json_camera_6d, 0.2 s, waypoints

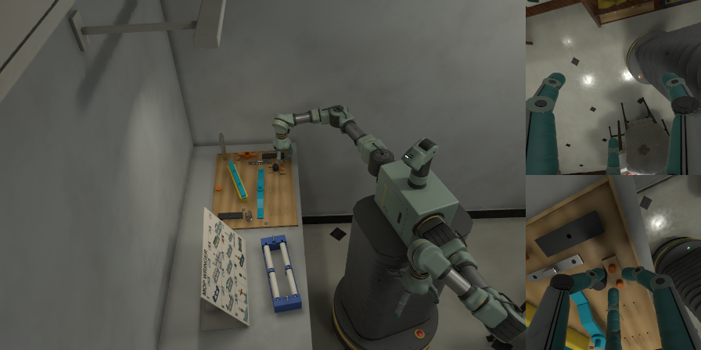R 104 -92 2268, 6 71 70, 62 53 -58, 30, tips 0 -23 147, 20 11 147, -20 11 147. L 480 397 1394, 6 70 71, -31 -66 68, 142, tips 0 82 147, 71 -41 147, -71 -41 147. Base. Camera 1624, -6 -70 -71
{"right": {"position": [0.104, -0.092, 2.268], "rotation": [0.782, -0.469, 0.410, 0.620, 0.529, -0.579], "gripper": 0.030, "thumb": [0.000, -0.023, 0.147], "index": [0.020, 0.011, 0.147], "middle": [-0.020, 0.011, 0.147]}, "left": {"position": [0.480, 0.397, 1.394], "rotation": [-0.949, 0.260, -0.180, -0.310, -0.661, 0.683], "gripper": 0.142, "thumb": [0.000, 0.082, 0.147], "index": [0.071, -0.041, 0.147], "middle": [-0.071, -0.041, 0.147]}, "base": [0.000, 0.000, 0.000]}

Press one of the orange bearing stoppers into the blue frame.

{"right": {"position": [0.104, -0.092, 2.271], "rotation": [0.782, -0.470, 0.409, 0.621, 0.532, -0.576], "gripper": 0.029, "thumb": [0.000, -0.023, 0.147], "index": [0.020, 0.011, 0.147], "middle": [-0.020, 0.012, 0.147]}, "left": {"position": [0.480, 0.397, 1.394], "rotation": [-0.949, 0.259, -0.180, -0.310, -0.662, 0.682], "gripper": 0.142, "thumb": [0.000, 0.082, 0.147], "index": [0.071, -0.041, 0.147], "middle": [-0.071, -0.041, 0.147]}, "base": [0.000, 0.000, 0.000]}
